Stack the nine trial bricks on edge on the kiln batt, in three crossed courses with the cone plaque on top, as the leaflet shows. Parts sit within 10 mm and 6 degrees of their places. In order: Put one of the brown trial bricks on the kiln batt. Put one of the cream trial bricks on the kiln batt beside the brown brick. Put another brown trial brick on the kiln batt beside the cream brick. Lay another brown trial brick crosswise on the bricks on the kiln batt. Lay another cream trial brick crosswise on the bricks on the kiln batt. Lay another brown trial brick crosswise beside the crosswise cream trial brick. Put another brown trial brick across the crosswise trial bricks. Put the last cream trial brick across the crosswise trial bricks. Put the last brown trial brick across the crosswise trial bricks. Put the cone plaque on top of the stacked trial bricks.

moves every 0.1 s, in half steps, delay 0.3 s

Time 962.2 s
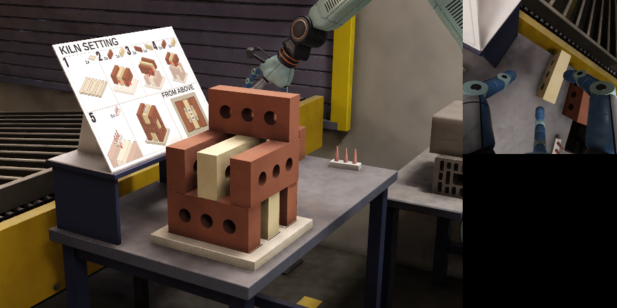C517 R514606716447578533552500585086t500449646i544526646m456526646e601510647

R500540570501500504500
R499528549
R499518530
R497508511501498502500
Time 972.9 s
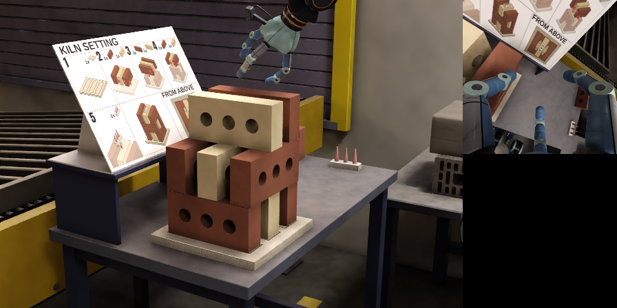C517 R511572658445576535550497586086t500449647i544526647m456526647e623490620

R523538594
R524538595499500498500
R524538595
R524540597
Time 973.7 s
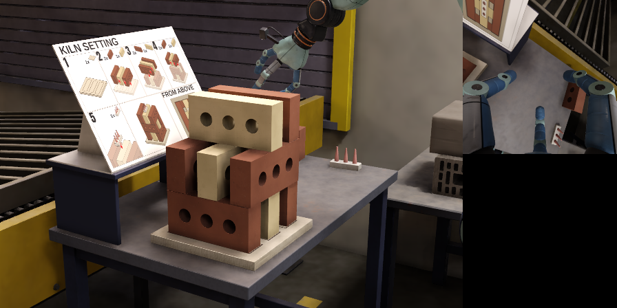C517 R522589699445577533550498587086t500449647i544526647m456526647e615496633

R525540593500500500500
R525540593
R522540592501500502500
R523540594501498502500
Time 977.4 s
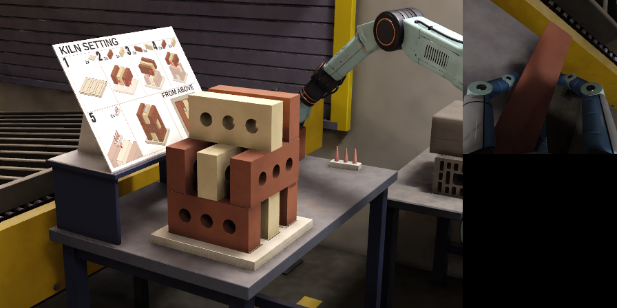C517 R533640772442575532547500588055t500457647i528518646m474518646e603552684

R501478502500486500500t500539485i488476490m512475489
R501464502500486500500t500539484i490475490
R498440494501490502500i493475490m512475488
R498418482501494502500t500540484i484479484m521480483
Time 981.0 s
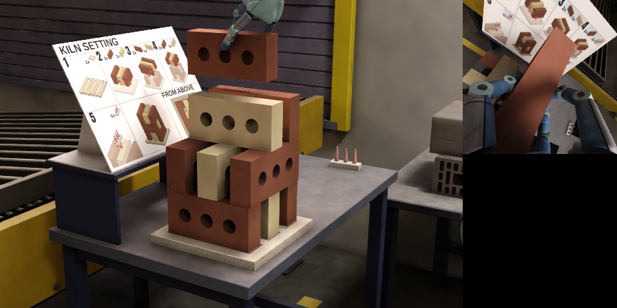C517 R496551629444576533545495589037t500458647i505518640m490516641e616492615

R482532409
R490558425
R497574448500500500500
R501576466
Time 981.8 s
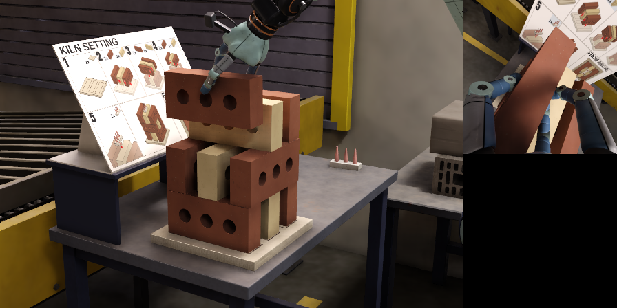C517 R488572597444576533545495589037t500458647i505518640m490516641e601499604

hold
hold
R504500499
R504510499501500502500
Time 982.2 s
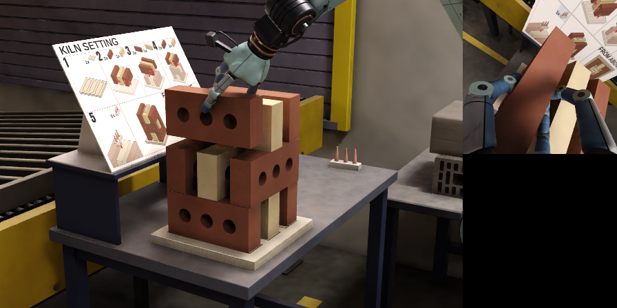C517 R488578596443576533545495589037t500458647i505518640m490516641e600500604

R504516501
R505514503499498503500
R506512504
R506508504499500503500
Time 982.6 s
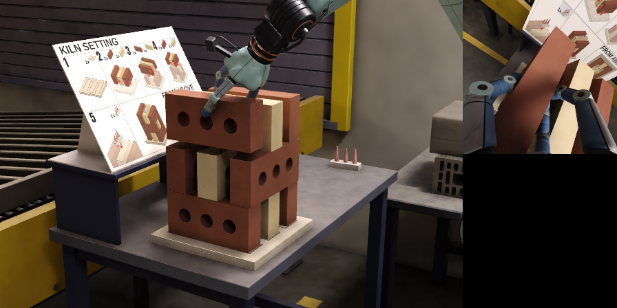C517 R488581597443575533545495589037t500458647i505518640m490516641e599500603

R504502501
R504498501
hold
hold
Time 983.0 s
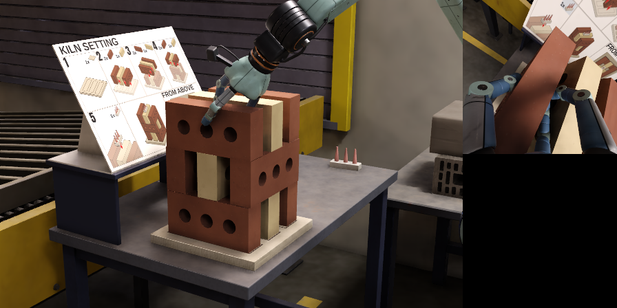C517 R488585597442575533545495589037t500458647i506518640m490516641e598501603

R502506499502502499500t500521495i492491494m510490494
R504506499502504499500t500500501i499500500m501500500
R504504499502508499500t500498500i502501500m498501500
R502502499500512500500t500496500i504501501m496501501
R501496497499512498500t500491499i518507503m482507503
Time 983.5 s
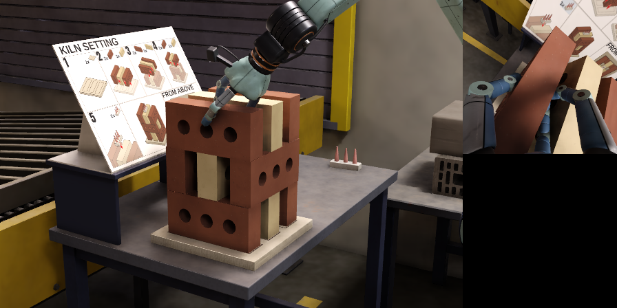C517 R488585597443575534546495589038t500458647i505519640m491517641e597501603

R501490497501512497500t500483499i533509505m467512504
R501478497t500489500i530507505m470508504
R500464500500502500500t500499500i521502503m482503502
R504444505t500507500i510499501m494499501
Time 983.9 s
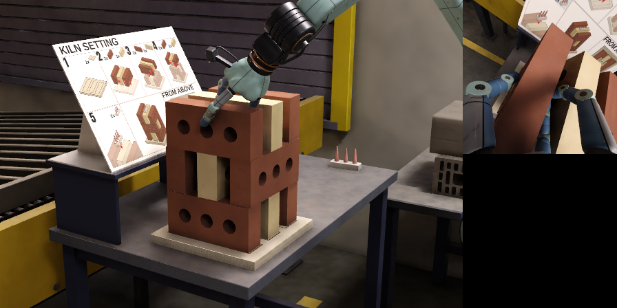C517 R489584597446575538553495585055t500450647i516523642m480521643e596502601

R508432512t500507500
R518436530m499499500
R532446551i501500500
R545462571499500498500i501500500
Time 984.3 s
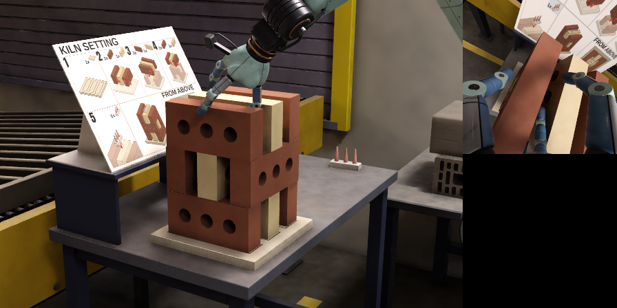C517 R489575598447575539555495584086t500446647i542526646m457526646e600500603

R553478583499500496500
R557492588499502496500
R558500590499502496500
R558506590
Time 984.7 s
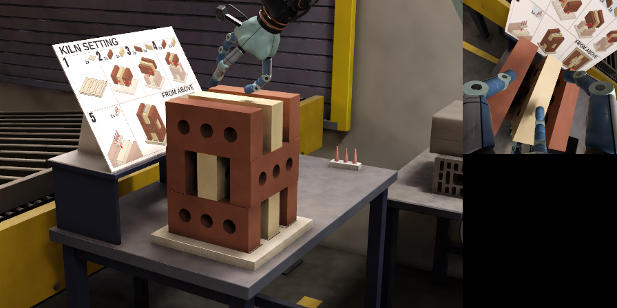C517 R499564612448576539555495584085t500449647i543525646m456526646e612493610

R560512590
R558520586501500502500
R556528587504500505500
R556536585507500508500
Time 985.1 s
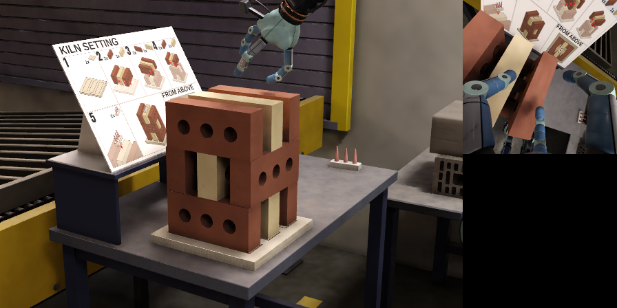C517 R511565630449577539555495583085t500449647i543525646m456526646e626489616

R556542585505500509500
R554550581505498509500
R553554577503496509500
R548550568500496506500
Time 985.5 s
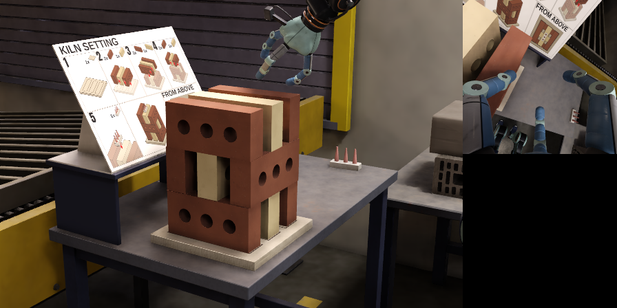C517 R524572649445573541555495584085t500449647i544525646m456526646e636487617

R541540560498496501500
R539538559495494497500
R544546568491492492500
R548552575488490489500
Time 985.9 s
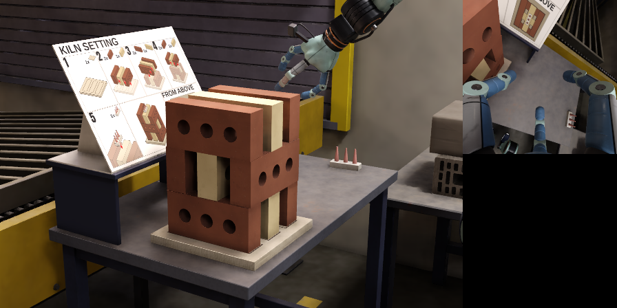C517 R535582664440569539552497585086t500449647i544525646m456526646e637487617

R546550573484492484500
R544548570484494478500
R544548570485494473500
R544548576485496469500
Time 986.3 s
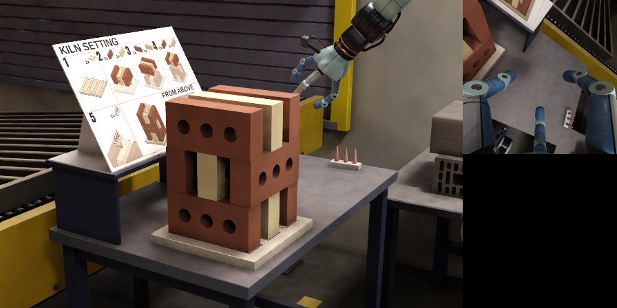C517 R545593679441576529546502589086t500449647i544525646m456526646e631488621

R546550580485498467500
R548554581486500465500
R549556578489502466500
R548556579489502466500
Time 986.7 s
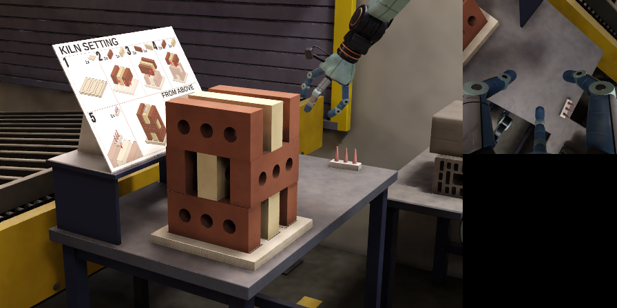C517 R555603694458589517543504590086t500449647i544525646m456526646e622494633

R547554577490502470500
R547554577491502473500
R548556579493500479500
R548556579494500483500
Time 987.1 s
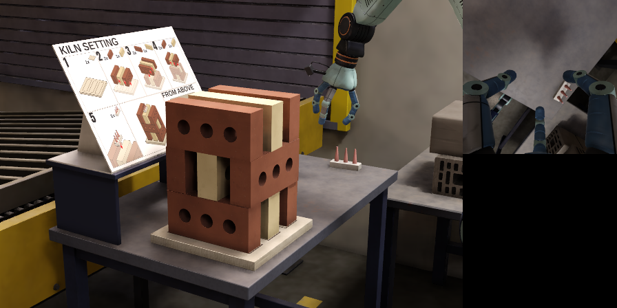C517 R567616711482598507545502589086t500449647i544525646m456526646e614504650

R544552570498502488500
R540546563499502492500
R529534549
R519522532501500497500
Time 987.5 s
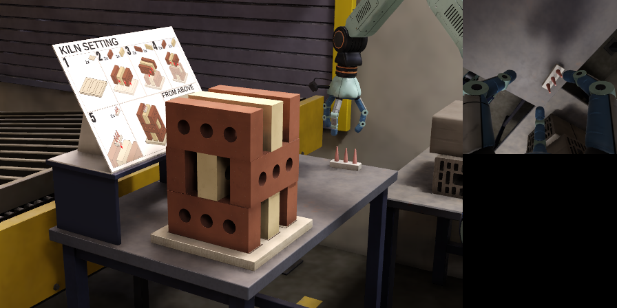C517 R580629730497600500546501589086t500449647i544525646m456526646e611517665

R509510514
R503504503
hold
hold
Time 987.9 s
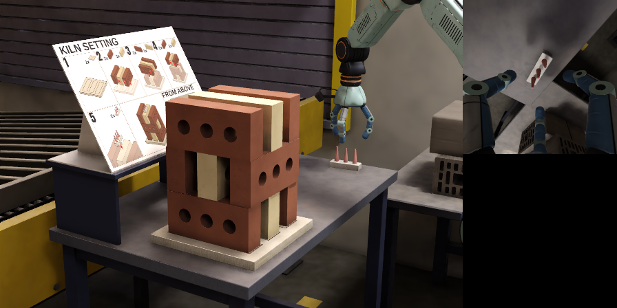C517 R585634737500600500547500588086t500449647i544525646m456526646e612523671

R497516499499500498500t500504500i497498500m503498500
R495534497499502498500t500505500i496497500m504497500
R496550499t500505500i496497500m504497500
R497560499t500505500i496497500m504498500
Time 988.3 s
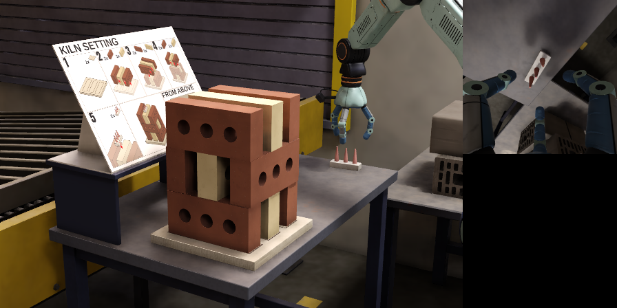C517 R585636737500600500547500588084t500450647i543525646m456525646e611523672

R499560498t500505500i496498500m504498500
R500554500t500508499i490495499m510495499
R500544500t500502500i498499500m502499500
R500532500
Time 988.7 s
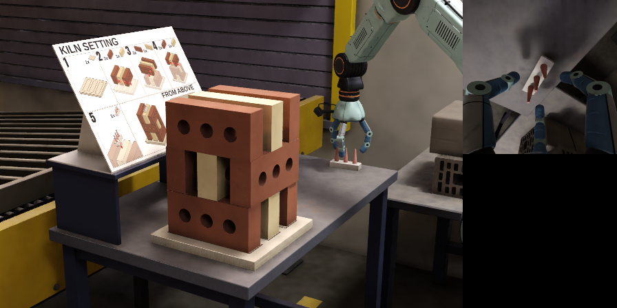C517 R584649737501600500547500588070t500457647i537521646m462522646e609530676

R498516501
hold
hold
hold
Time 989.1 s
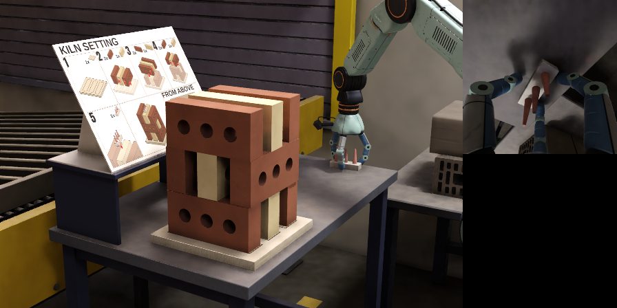C517 R584655737501600500547500588067t500459647i536521646m464521646e608534678

Rt500512500i490494500m510494500
hold
Rt500512500i490494500m510494500
Rt500511500i490494500m510494500
Rt500505500i491495500m509495500
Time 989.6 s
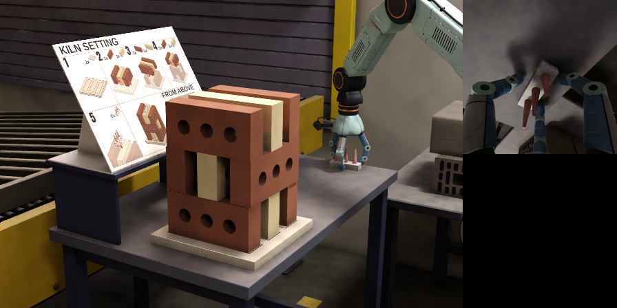C517 R584655737501600500547500588051t500467647i529517646m470517647e608534678

Rt500503499i498499499m502498499
Rt500506497i497496497m503496497
Rt500510495i494493495m506493495
R500496500
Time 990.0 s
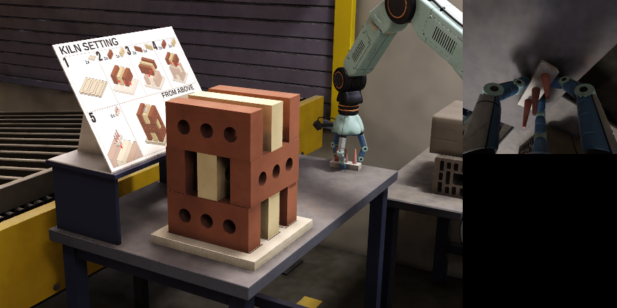C517 R584655737501600500547500588038t500472648i522514647m477515647e608534678

R500490500t500512496i493492497m507493497
R500482500t500511497i495493498m505493498
R500472500i495492498
R496454495
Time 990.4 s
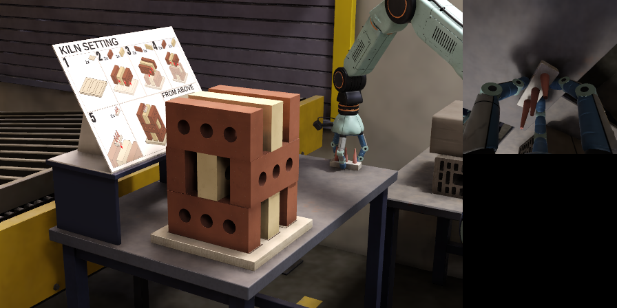C517 R584654737501600500547500588035t500472646i521514645m479514645e608534678

R490436484m504492498
R478426467
R466428450
R458434436i493494497m507495497
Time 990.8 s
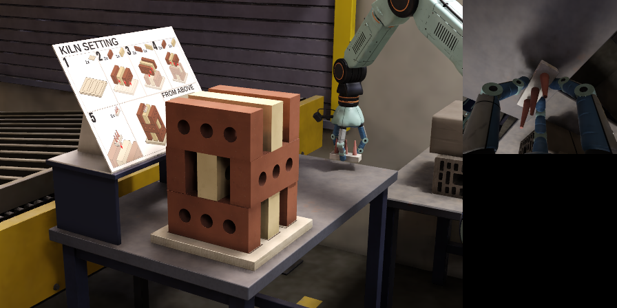C517 R583645736501600500547500588035t500472647i520513645m480513645e609527674

R454438431
R453440429
R452442425
R450442426498502501500
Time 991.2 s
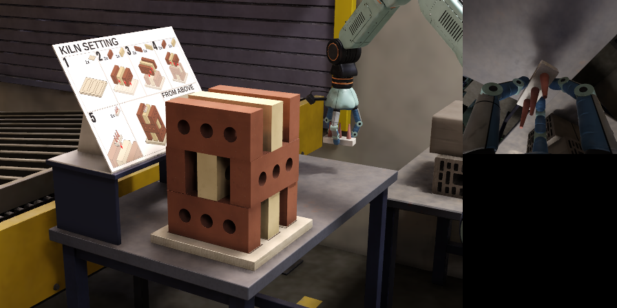C517 R574630723501600501547499588033t500472647i519514645m481514645e608516662

R451444428
R450444426498502501500
R450444426
R451444428498502501500
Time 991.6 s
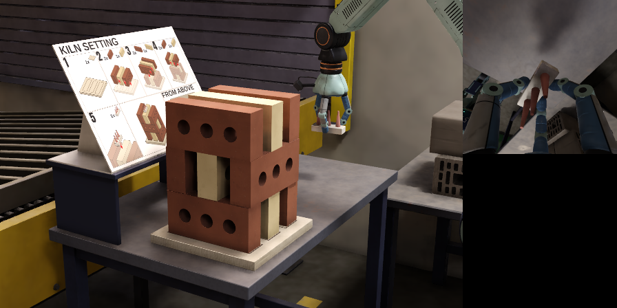C517 R563617707501600501548499588032t500473647i518514645m482514645e608507650

R450444426
R451444428497502499500
R451442428500504500500
R450444426
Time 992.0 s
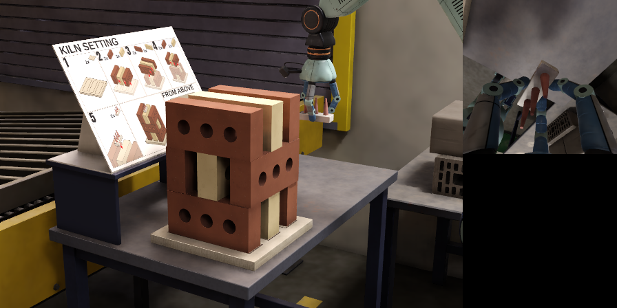C517 R552605690500600500549499587032t500473647i518514645m482514645e609501640

R451444428498502501500
R451444428m504493498
R450444426498502501500
R450444426
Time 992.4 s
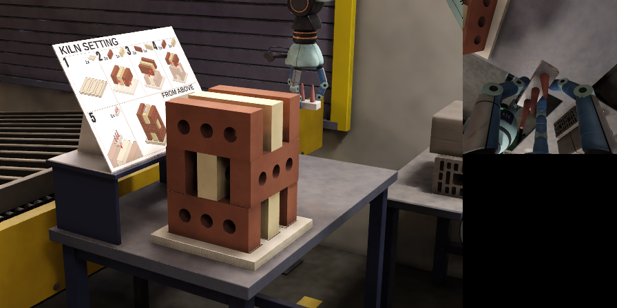C517 R540591673501600501551499586032t500473647i518514645m482514645e609498632

R451444428498502501500
R450446426
R449448424499502498500
R449452422
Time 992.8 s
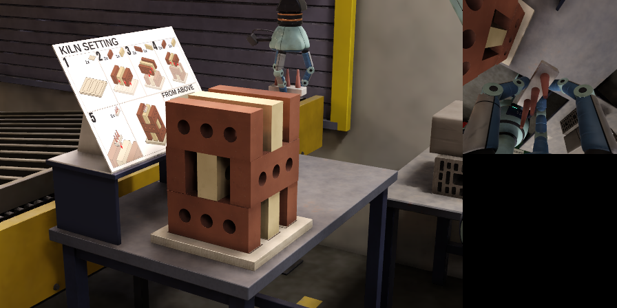C517 R530580659500600501552499585032t500472647i518514645m482514645e608498627

R449458422498502501500
R446464421
R445468417498502501500
R444476415
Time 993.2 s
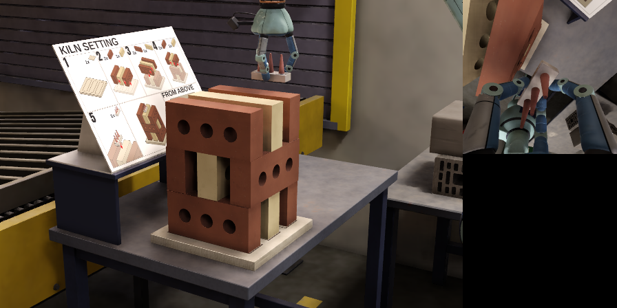C517 R517568640501600500554499584032t500472647i518514645m482514645e602500623

R444482413
R451494422501502502500
R460512437
R473522458
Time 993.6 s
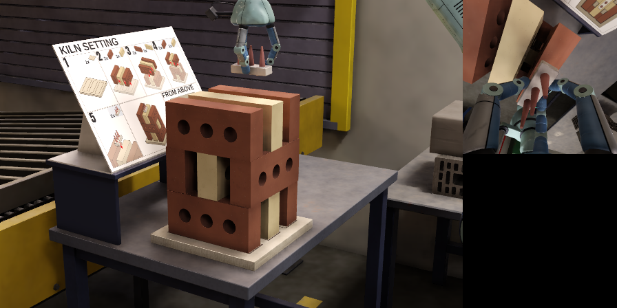C517 R506563623501600500554499584032t500472647i518514645m482514645e591507617

R487526479
R496520495
hold
hold
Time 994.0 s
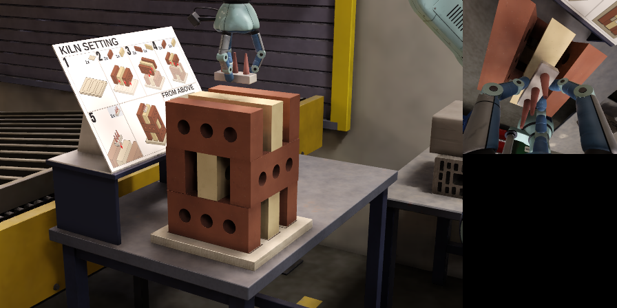C517 R499567614501600501555499583032t500472647i518514645m482514645e585511613

hold
R499512503496498501500
R499522503495498504500
R499524503495500504500
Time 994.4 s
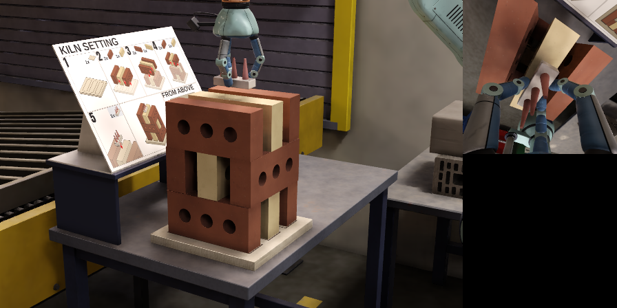C517 R499569614500600500555500584032t500472647i518514645m482514645e585511613

R498522501497500503500
R498520501
R500514500
R502508499
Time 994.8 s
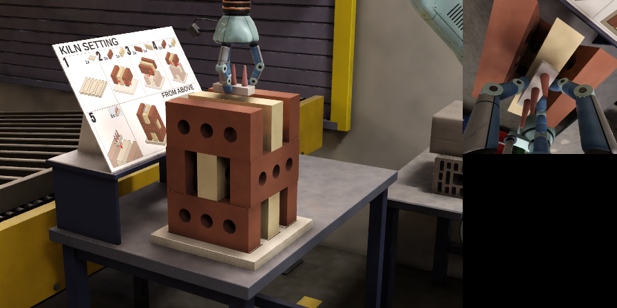C517 R499574614498600497554503584032t500472647i518514645m482514645e586510614

hold
R500504500
hold
hold
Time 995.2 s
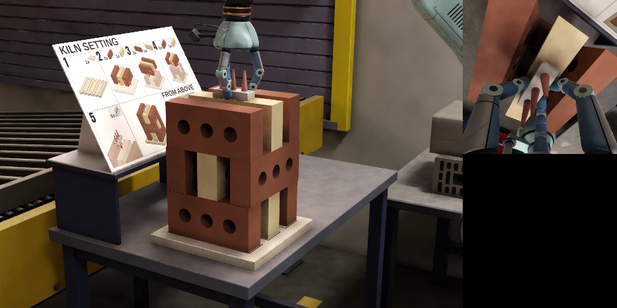C517 R499575614498600497554504584032t500473647i518514645m482514645e587510614

R500500500
hold
hold
hold
R500500500
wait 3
R500502500t500508497i496496498m503496498
R497504499502500499500t500502499i499499499m501499499
R497502499t500499500i501501500m499501500
R500498500t500496500i504501500m497501500
R500494500t500495500i506502500m494502500
R500488500t500482499i519508501m481508501
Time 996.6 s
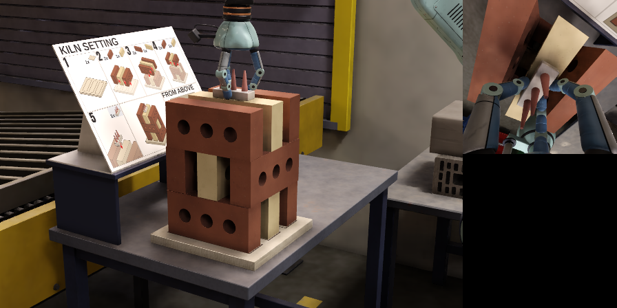C517 R498575614498600498554503584033t500472647i518515645m482515645e586510614

R500476500t500480500i522510502m478510502
R501462502t500486499
R504446511t500495500i509504500m490504500
R510436522501500502500m496501500
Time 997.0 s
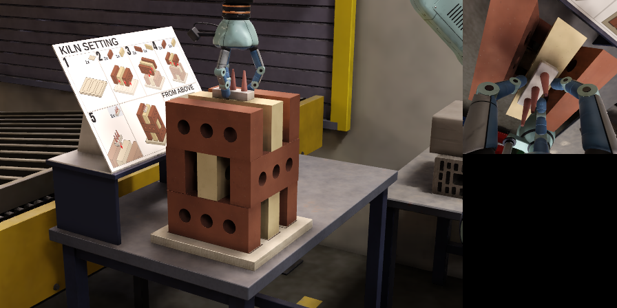C517 R499573614498600498554503584058t500459647i530519646m471519646e586510614

R516442535501500510500i502500500
R518456542503502520500
R520468542503502528500
R521474537504502532500
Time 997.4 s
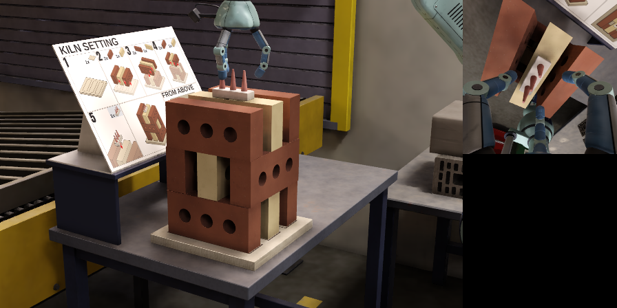C517 R500561617496600498554503584083t500450647i542525646m457525647e590507616

R521478537503500535500
R521480537503500533500
R522480539503500533500
R520482540501500534500
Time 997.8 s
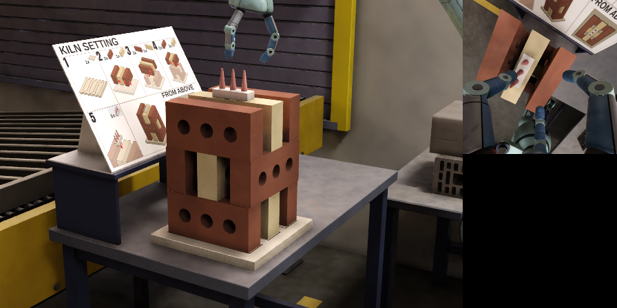C517 R504555626475597501554513583083t500450647i543525647m457525647e608496618

R521482537502498531500
R518484536502498525500
R515486531501500516500
R510490524499500511500
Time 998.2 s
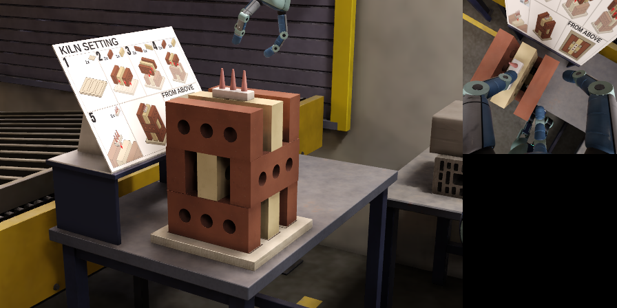C517 R508550636449586503547526584083t500450647i543525647m457525647e625490619

R504494513
hold
hold
hold
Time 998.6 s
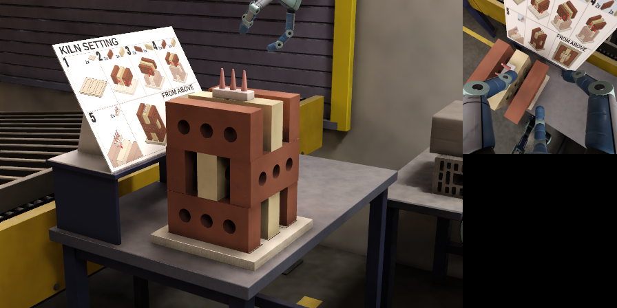C517 R510548641441581502544530585083t500450647i543525647m457525647e631488618

hold
hold
hold
hold
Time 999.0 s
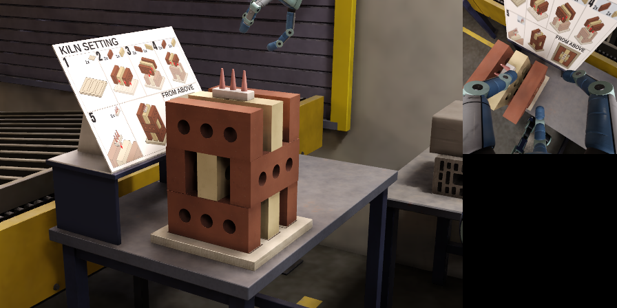C517 R510547641441581502544530585083t500450647i543525647m457525647e631488618

hold
hold
hold
hold
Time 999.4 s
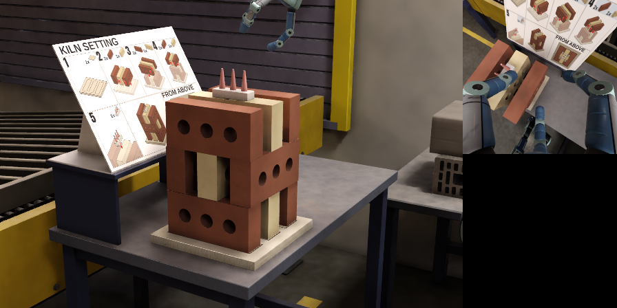C517 R510547641441581502544530585083t500450647i543525647m457525647e631488618

hold
hold
hold
hold
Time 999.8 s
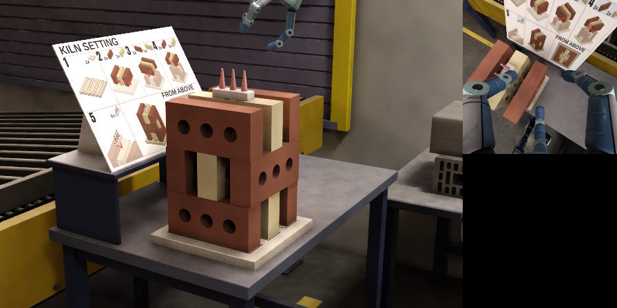C517 R510547641441581502544530585083t500450647i543525647m457525647e631488618

done
